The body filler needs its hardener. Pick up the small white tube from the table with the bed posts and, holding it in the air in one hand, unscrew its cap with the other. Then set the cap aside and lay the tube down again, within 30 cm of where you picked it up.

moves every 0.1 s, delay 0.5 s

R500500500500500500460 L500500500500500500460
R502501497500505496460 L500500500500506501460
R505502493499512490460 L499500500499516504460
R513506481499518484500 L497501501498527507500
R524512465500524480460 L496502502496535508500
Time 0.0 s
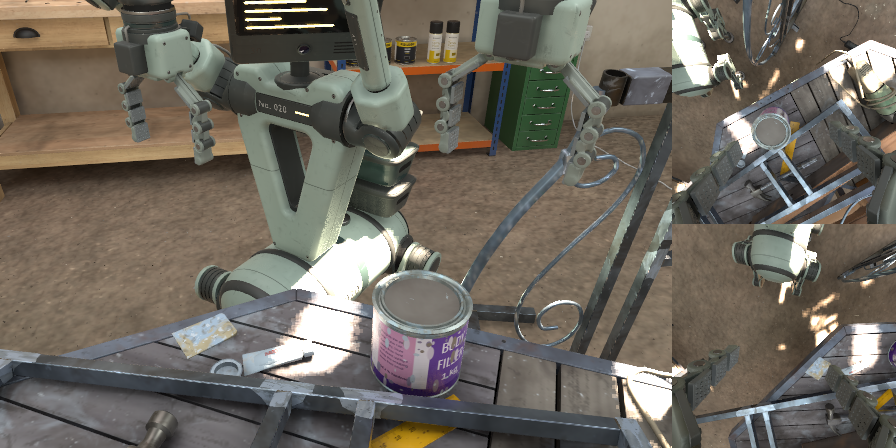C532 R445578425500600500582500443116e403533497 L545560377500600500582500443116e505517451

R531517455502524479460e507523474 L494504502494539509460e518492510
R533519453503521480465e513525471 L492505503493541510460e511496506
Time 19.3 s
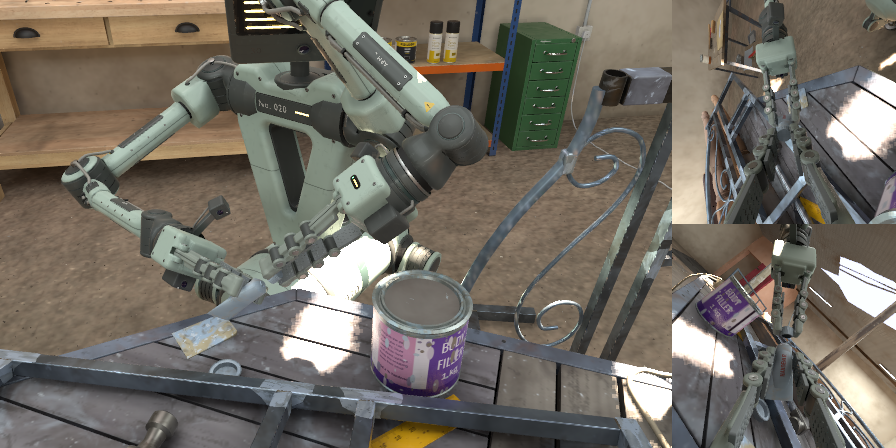C532 R473604383566484427437435457026e380626493 L487594380423564495556570544018e487526448

R498502500501499501500 L506497501499501495500e522486511
R493505499504497502500 L515491503497504487500e506491515
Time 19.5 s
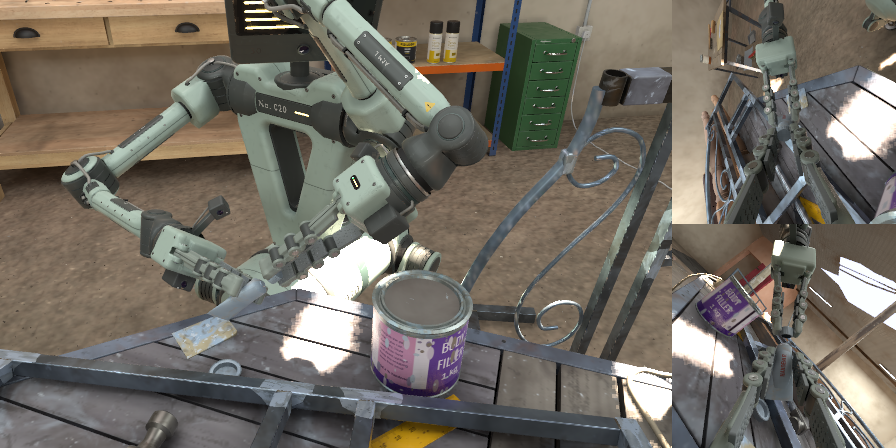C532 R473604383566484427437435457026e380626493 L486594380423564495556570544018e487526448

R490507499510494504500 L524492506495507477500e484499517
R491508498517490508500 L530500509494510468500e467506519
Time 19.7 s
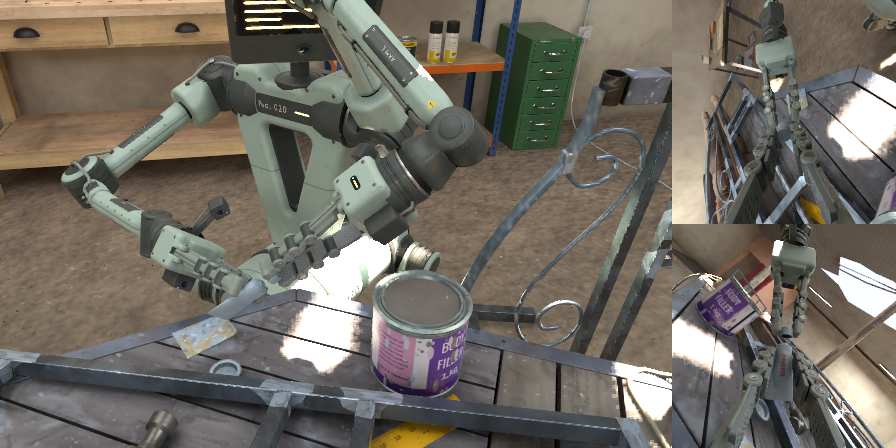C532 R473604383566484427437435457026e380626493 L486594380423564495556570544018e492523449

R495506497522488510500 L530515512495512463500e456513516
R499503497523488511500 L526532512496514462500e450521513
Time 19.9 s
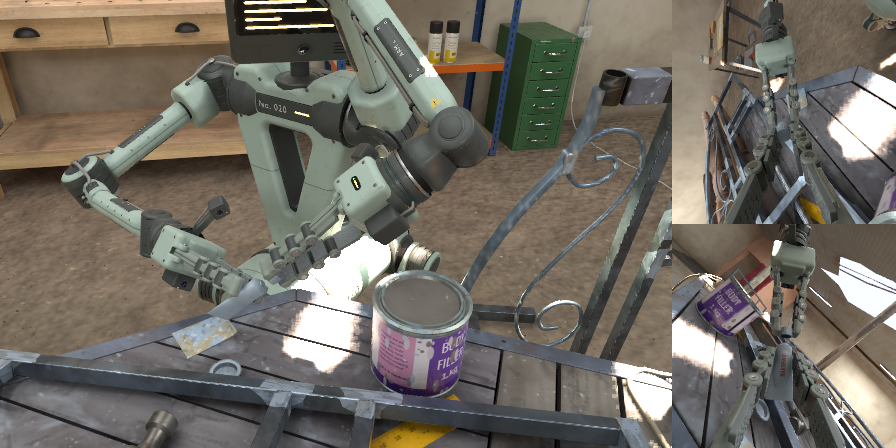C532 R473604383566484427437435457026e380626493 L487595380424565495557570544018e499519451

R505501497523489512500 L519544510498513466500e451527507
R509500497523490512500 L512549506500510473500e461527502
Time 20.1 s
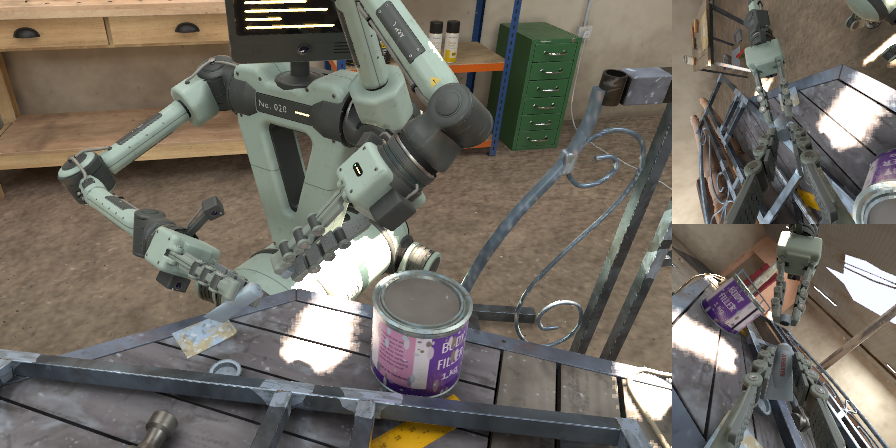C532 R471606382569489428440436452026e378624493 L491592381433574496567563539018e501517454

R512499497523491513500 L507543504501507483500e477518498
R514501497523492514500 L503531502e490509495
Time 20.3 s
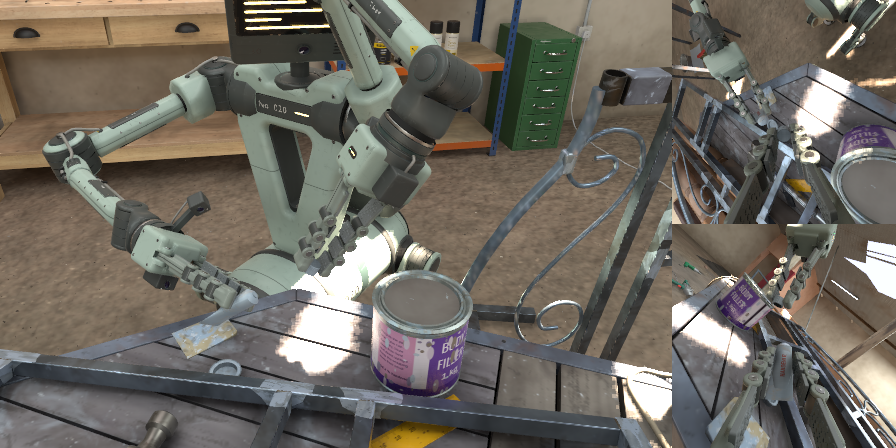C532 R470607382575503434448440438026e375612492 L498593383454589496584545531018e494518459

R516502497522493513500 L501519501e497504495
R515505498520494512500 L500512500e499502497
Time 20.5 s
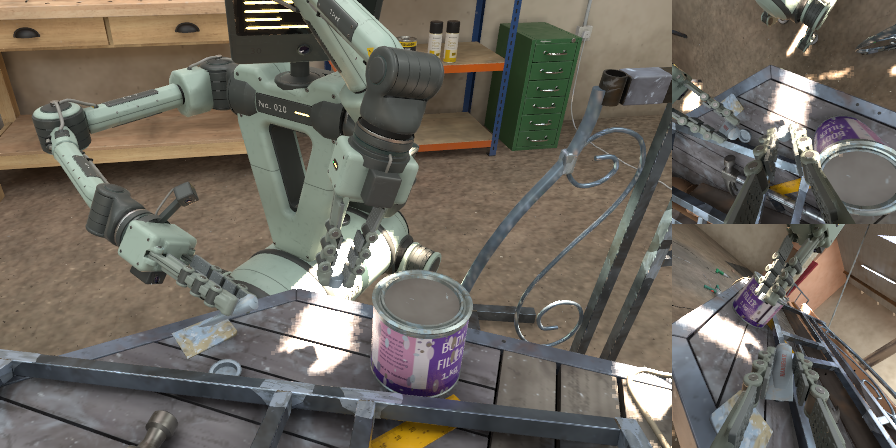C532 R470608381580520444460449424026e375596489 L503601385480598497596520520018e483522462

R511506499516495511500 L499507500e499502499
R508506500512496509500 L499504500500500500516e499501499
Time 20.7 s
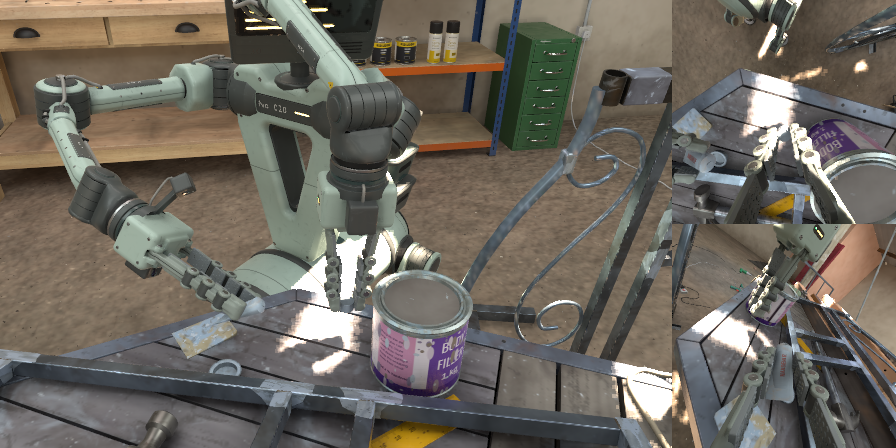C532 R472608381582537455470461413026e380583484 L506612386497600499599503513018e474528462

R505504500507498505500 L500502500
R502502500503499502500 L500501500
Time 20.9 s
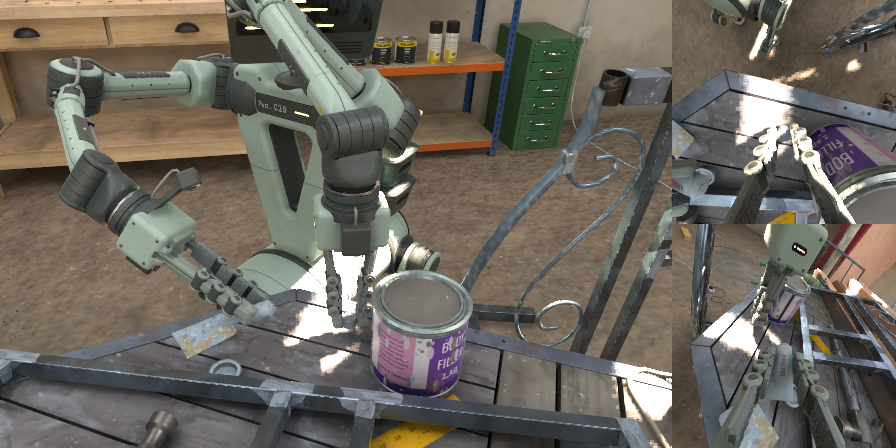C532 R475608380579552468479474406026e390574479 L506618387500600499599500512018e472530461

hold
hold
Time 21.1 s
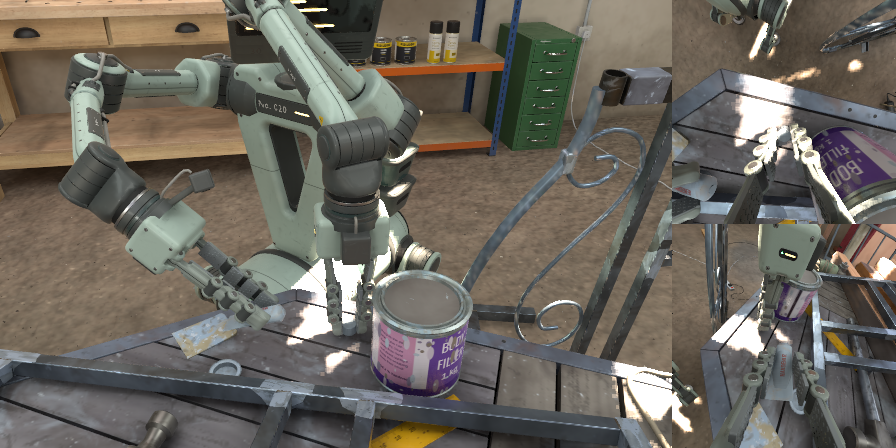C532 R478609379575563481485487402026e402570473 L506620387500600499599500512018e472530460

hold
L500500500
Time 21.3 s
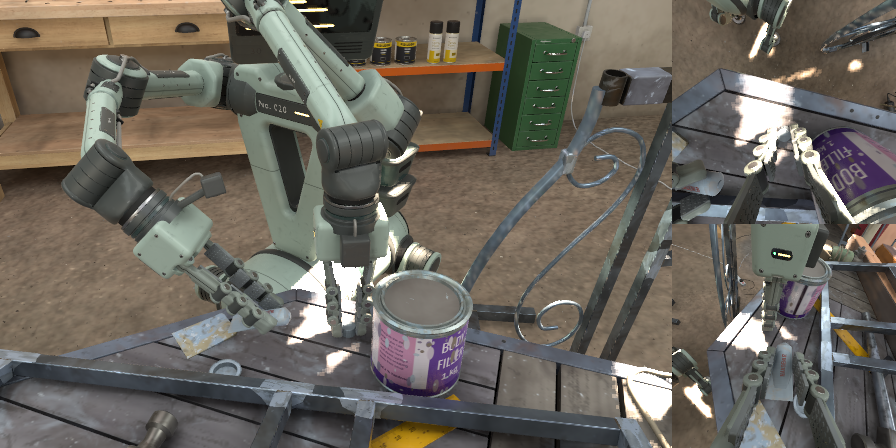C532 R480610380572569488489494401026e412570469 L506621387500600499599500512018e472531460

hold
hold
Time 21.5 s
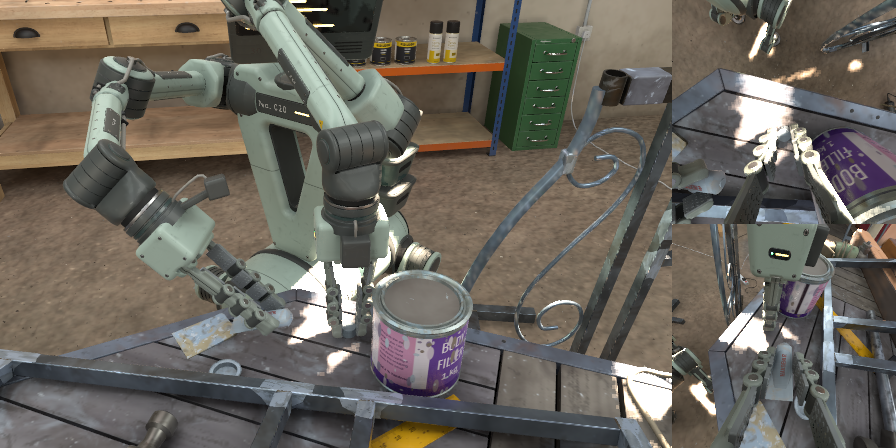C532 R480610380571569489489496401026e415570468 L506621387500600499599500512020e472531460

R503508499502500502500 L500492500
R506517499504499503500 L500482500
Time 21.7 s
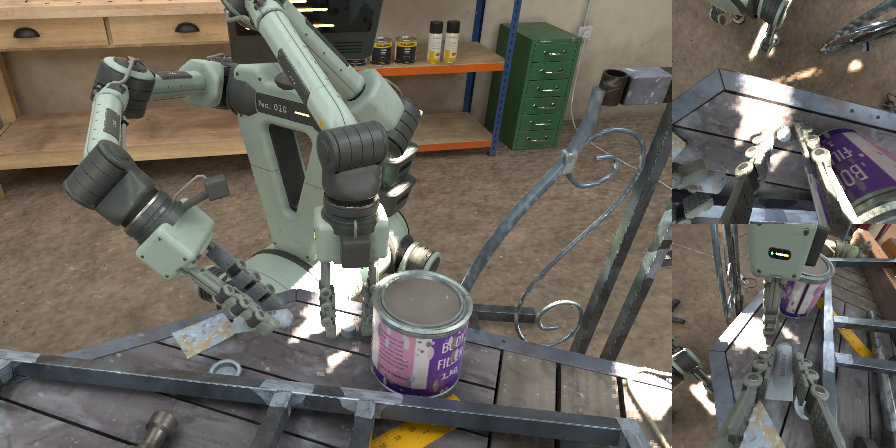C532 R480610380571569489489496401026e415570468 L506621387500600499599500512034e472531460

R506519499503499502500 L500468500e504492511
R503516499502500502500 L500458500e506490513
R501511500 L500456501e506491511
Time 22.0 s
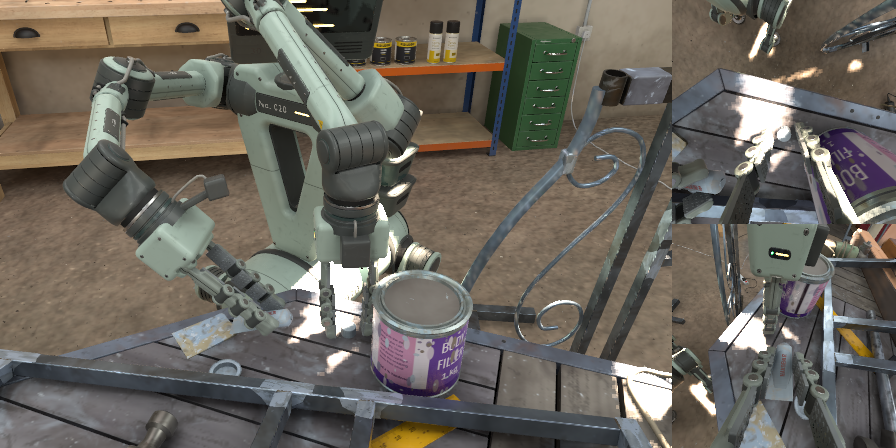C532 R480610380571569489489496401026e415570468 L506621387500600499599500512034e472531460

R501508500 L501461500e506492509
R500506500 L500466500e506493506
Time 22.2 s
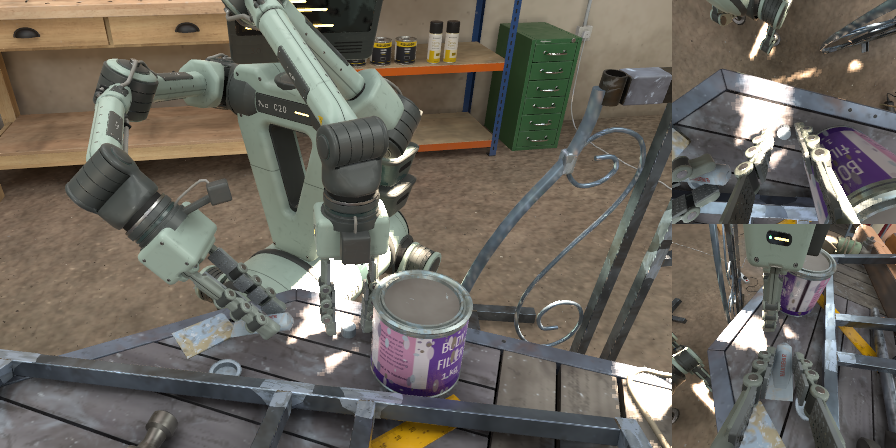C532 R481613379570571491490498401026e416571468 L506618387500600499599500512034e472531460

R500504500500500500522 L500472500e506495504
L500484500
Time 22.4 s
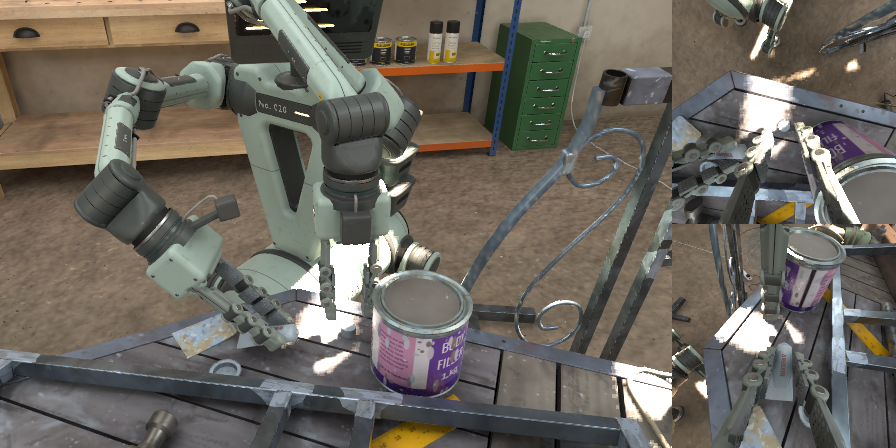C532 R482617379569572493490500400026e419574466 L506610387500600499599500512034e472529462

hold
R500500500
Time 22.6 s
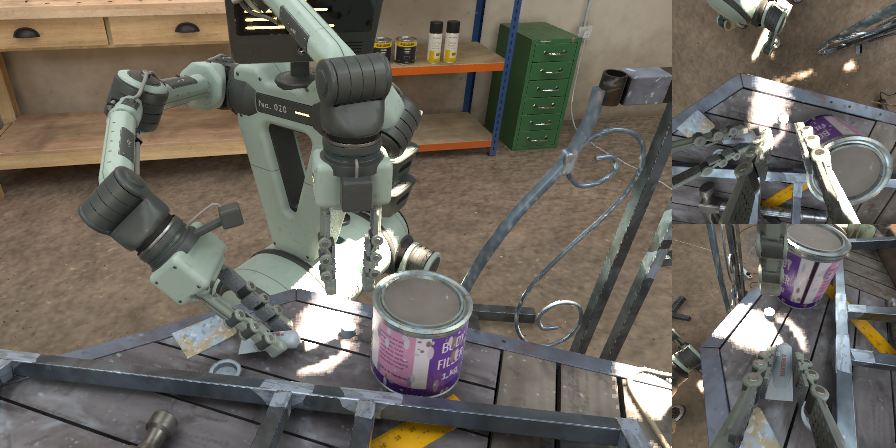C532 R482619379568573493490500400026e420575466 L506601387500600498599500512034e474527465

hold
hold
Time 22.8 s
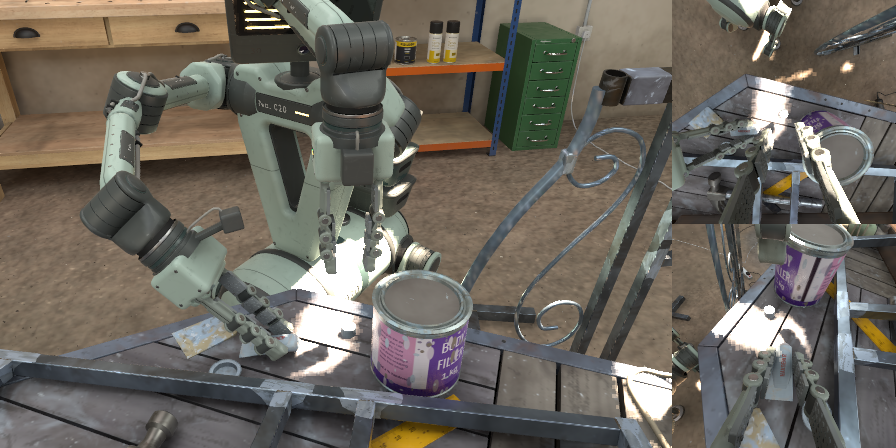C532 R482620379568573493490500400026e420576466 L506593387500600499599500512034e475525467

hold
hold
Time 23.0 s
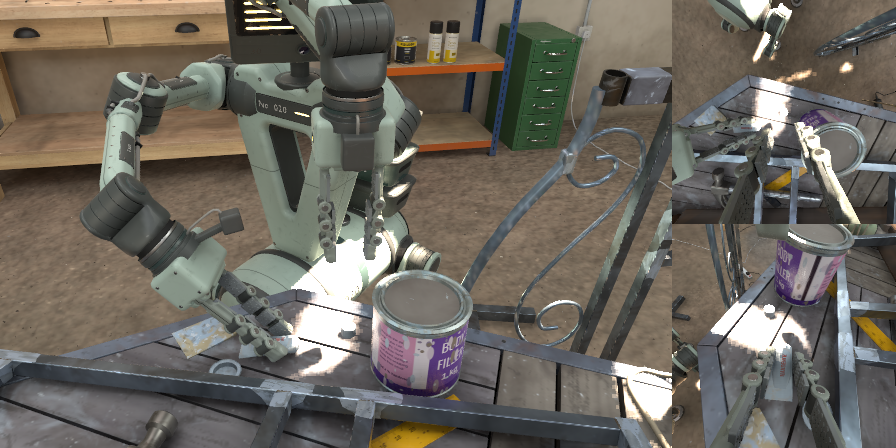C532 R482621379568573493490500400030e420576466 L506591387500600499599500512034e476525467

R497491502
R494481504
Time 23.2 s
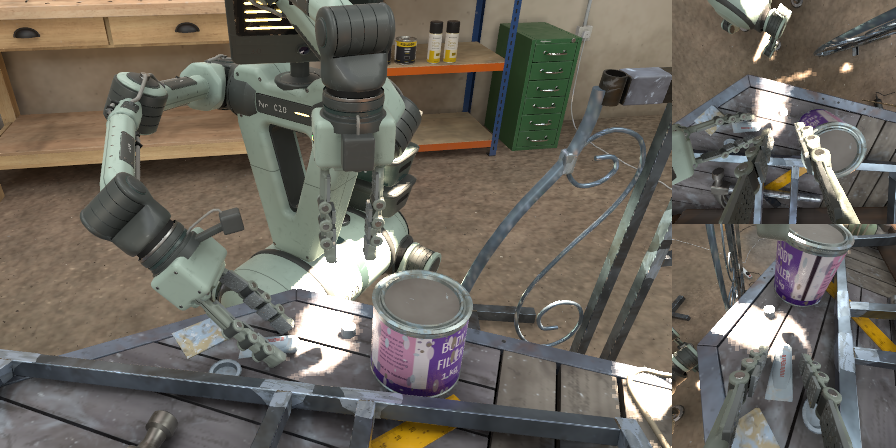C532 R482621379568573493490500400048e420576466 L506591387500600499599500512034e476525467

R490469511
R488461519e477469515
R485459522e476467519
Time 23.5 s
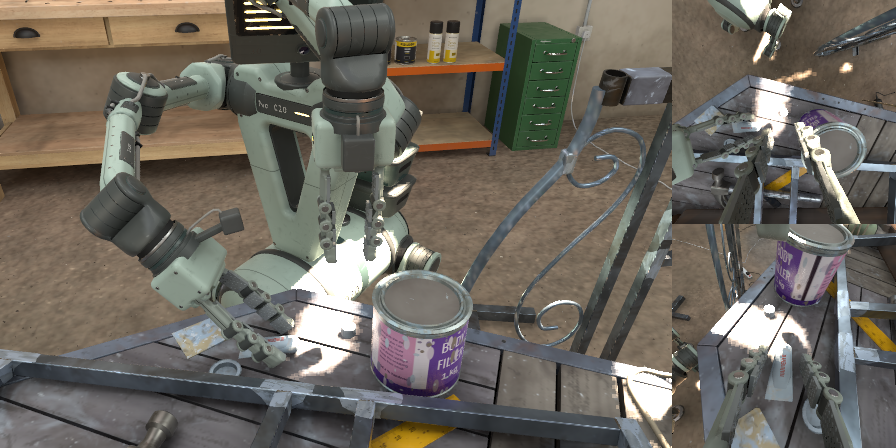C532 R482621379568573493490500400048e420576466 L506591387500600499599500512034e476525467

R486463523e477473519
R489470522e481478517
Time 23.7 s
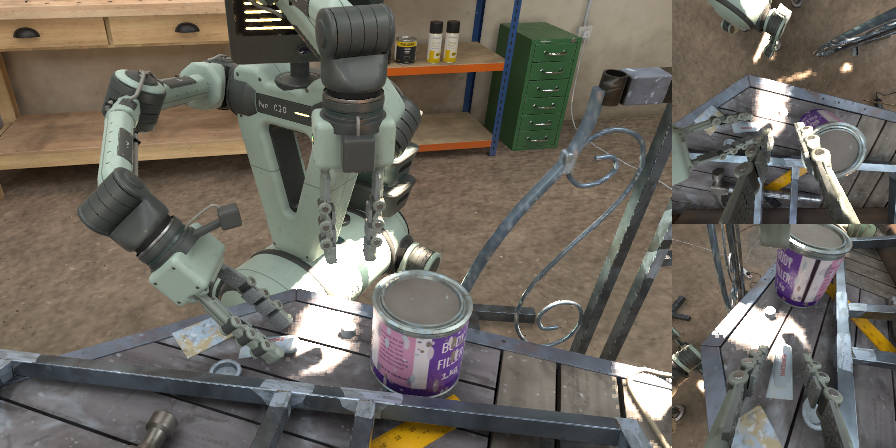C532 R481618380568573493490500401048e419575466 L506591387500600499599500512034e476525467

R491477519e485483515
R495487511e492491508
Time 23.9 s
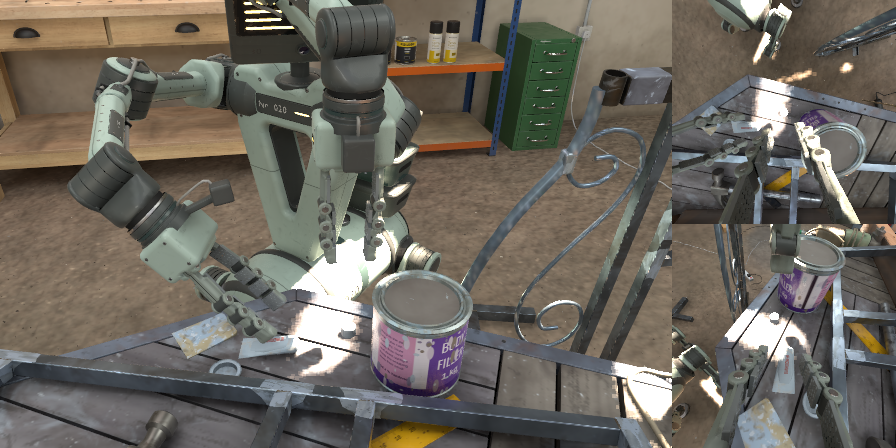C532 R479610383568573493490500401048e416571468 L506591387500600499599500512034e476525467

hold
hold
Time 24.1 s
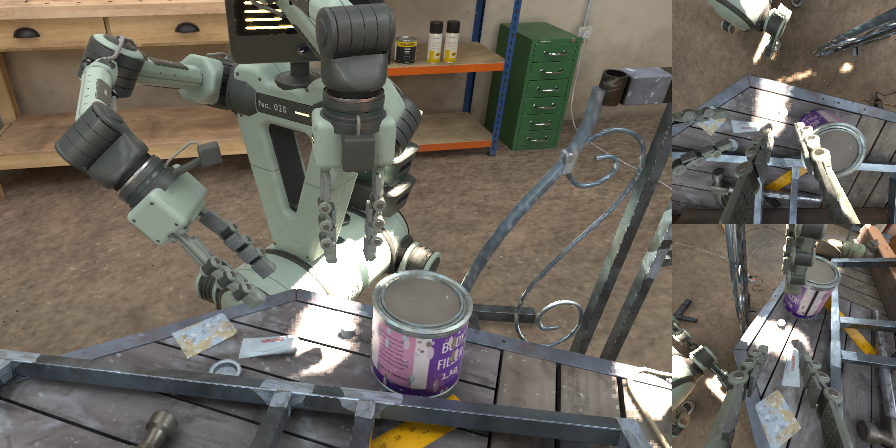C532 R476601388568573493490500401048e410563472 L506591387500600499599500512034e476525467

hold
R500500500
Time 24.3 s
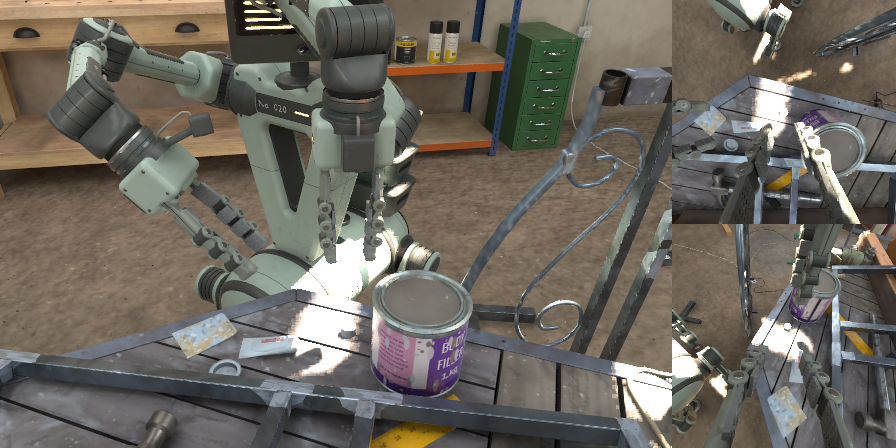C532 R473595392568573493490500401048e406558477 L506591387500600499599500512034e476525467

hold
hold
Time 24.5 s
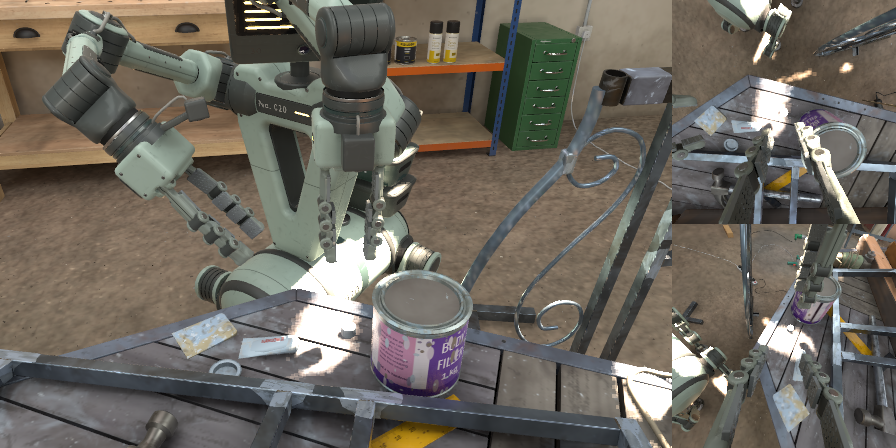C532 R472593394568573493490500401048e403555479 L506591387500600499599500512034e476525467

hold
hold
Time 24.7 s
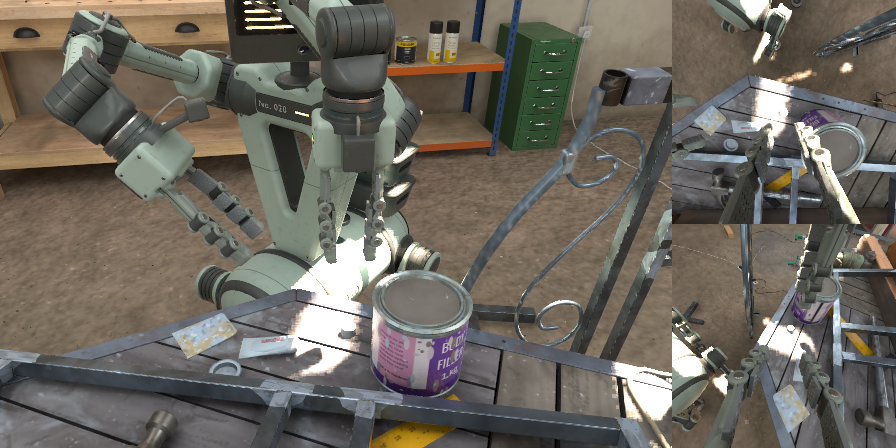C532 R472593394568573493490500401048e403555479 L506591387500600499599500512034e476525467

hold
hold
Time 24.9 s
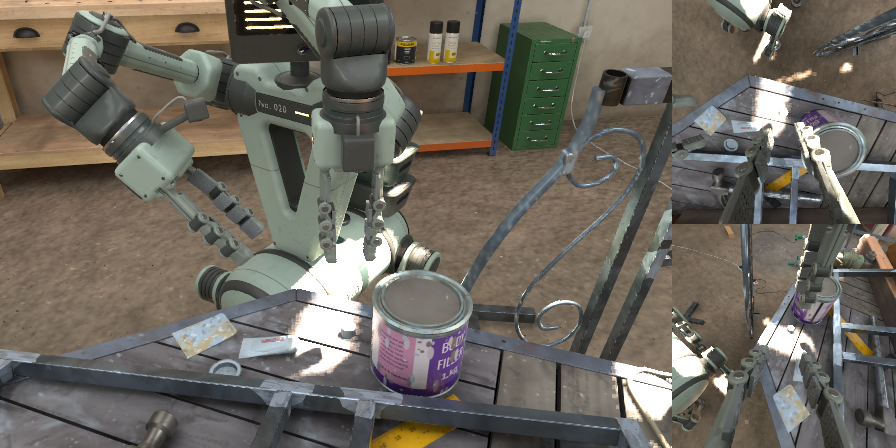C532 R472593394568573493490500401048e404555479 L506591387500600499599500512034e476525467

hold
hold
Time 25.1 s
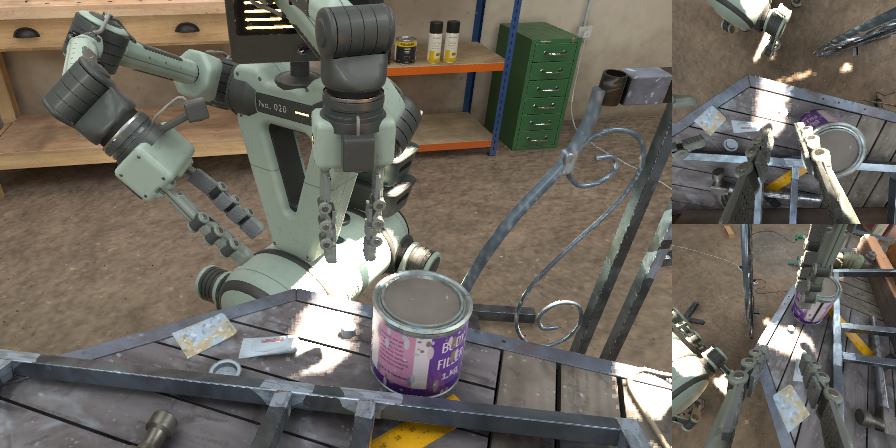C532 R472593394568573493490500400048e404555479 L506591387500600499599500512034e476525467

hold
hold
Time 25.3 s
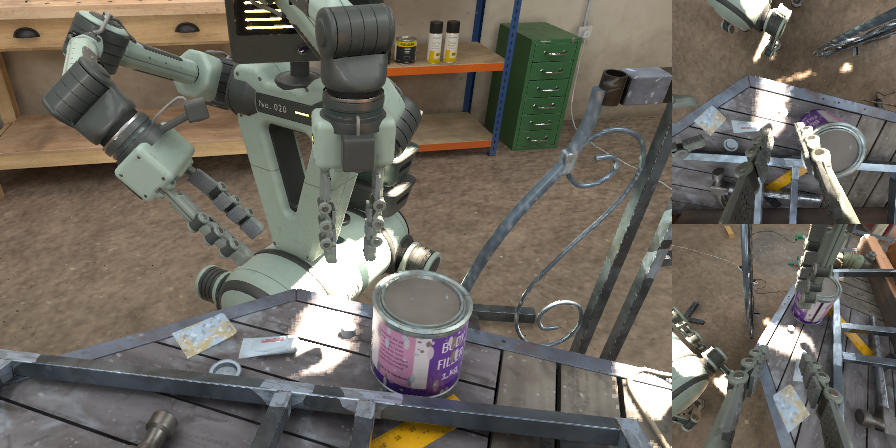C532 R472593394568573493490500400048e404555479 L506591387500600499599500512034e476525467

done
